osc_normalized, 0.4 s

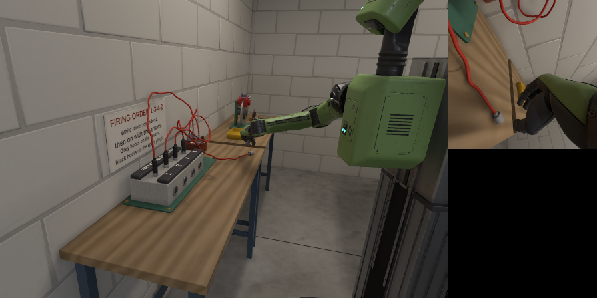R 369 -640 94, -30 -61 -73, 69 -67 27, 28, tips 15 25 124, 24 68 125, 6 68 125, -10 40 66. Base. Camera 436 761 516, 5 -95 -32, -100 -6 3

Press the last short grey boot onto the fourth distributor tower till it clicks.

[-0.079, -0.132, -0.186, 0.058, -0.073, -0.112, 0.41, 0.000, 0.000, 0.000, 0.000, 0.000, 0.000, 0.000, 0.000, 0.000, 0.000, 0.000, 0.000, 0.000, 0.000, 0.000]
